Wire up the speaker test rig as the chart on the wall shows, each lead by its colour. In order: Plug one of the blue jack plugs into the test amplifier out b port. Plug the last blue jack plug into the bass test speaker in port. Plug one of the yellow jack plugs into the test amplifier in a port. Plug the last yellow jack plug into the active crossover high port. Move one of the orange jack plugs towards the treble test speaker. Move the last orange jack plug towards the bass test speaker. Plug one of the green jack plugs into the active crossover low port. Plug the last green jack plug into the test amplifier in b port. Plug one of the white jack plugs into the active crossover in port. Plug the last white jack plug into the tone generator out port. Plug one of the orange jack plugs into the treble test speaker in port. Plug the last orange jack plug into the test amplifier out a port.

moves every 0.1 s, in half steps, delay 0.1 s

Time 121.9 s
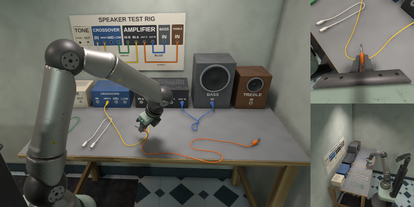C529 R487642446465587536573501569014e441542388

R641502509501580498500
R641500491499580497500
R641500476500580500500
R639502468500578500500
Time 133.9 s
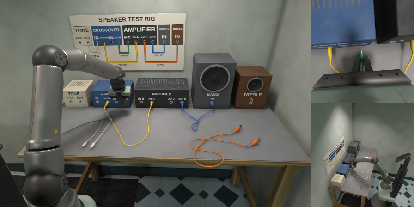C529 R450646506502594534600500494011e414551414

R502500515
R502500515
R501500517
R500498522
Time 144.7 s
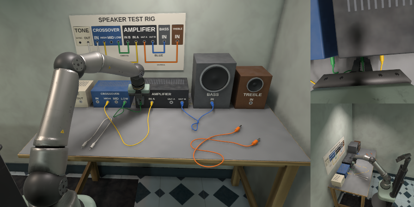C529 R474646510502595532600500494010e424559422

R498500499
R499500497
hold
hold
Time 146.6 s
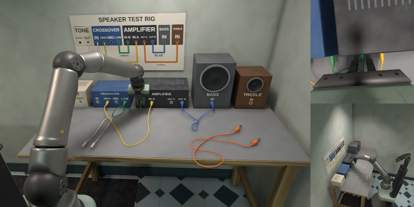C529 R474645510502594535600500494022e424557420

R497466486
R490466479500488500500
R481476471498476499500
R470486462498460499500
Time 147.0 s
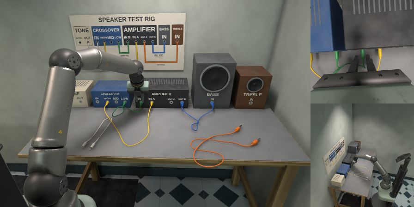C529 R473639506500594535600500501022e424552415

R455494455499444502500
R449498446499434502500
R443500440500428500500
R441500436500426500500
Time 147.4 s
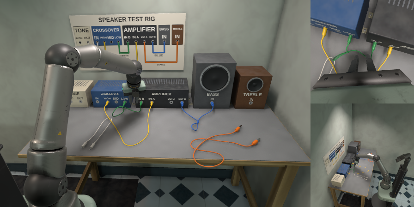C529 R463638495486594531590500543022e427546405

R441500436499424502500e500484469
R442500435499424502500e497486475
R444500436499424502497
R445500434500424500500
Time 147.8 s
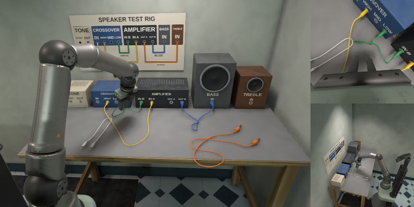C529 R450638481471594518552500585022e427543399

R445502434500424500500
R446502432498424499500
R448502433498424499500
R448504433499424502500
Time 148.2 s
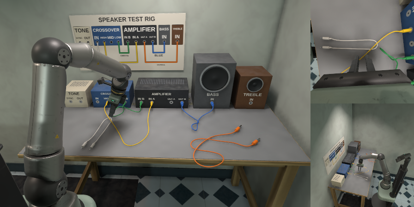C529 R438638466466594499497500600019e425540393

R449508434499426502500
R451512436498426499500
R451512436498424499500
R453512437500424500500
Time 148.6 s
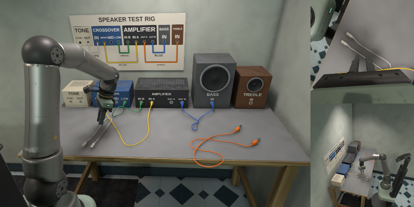C529 R427640451473594481443500582019e421538387

R453512437499426502500
R458512443499434502500
R465510454500446500500
R475506468500462500500
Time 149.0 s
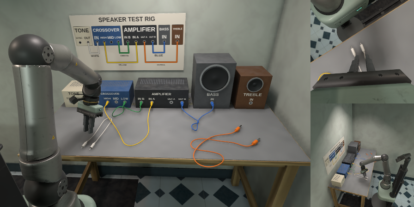C529 R417643438486594469409500542019e417536382

R484504480498476499500
R492502490498488499500
R498500496500496500500
hold
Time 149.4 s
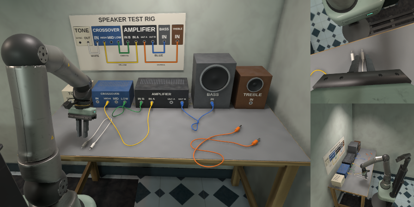C529 R414643434492594467403501526019e416535380

hold
R500506500
R500514500500500500500
R501524498500498500500
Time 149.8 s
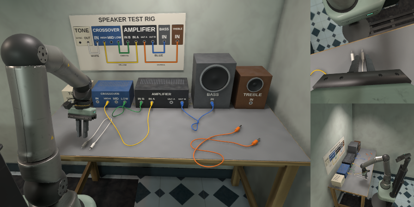C529 R415644434492594467403500526019e416535381

R503532499
R503538499500498500500
R500538500
R500528500
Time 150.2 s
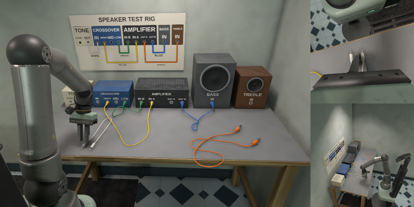C529 R415652434492594467403500525019e417537386

R500516500
R500506500
R500502500500500500481
hold
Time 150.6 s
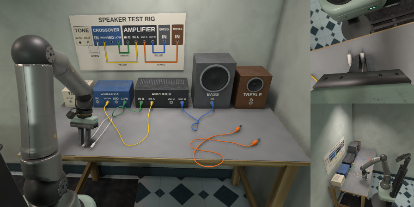C529 R415655434492594467403500524017e417537388

hold
hold
R500498500
R500492500
R500480500
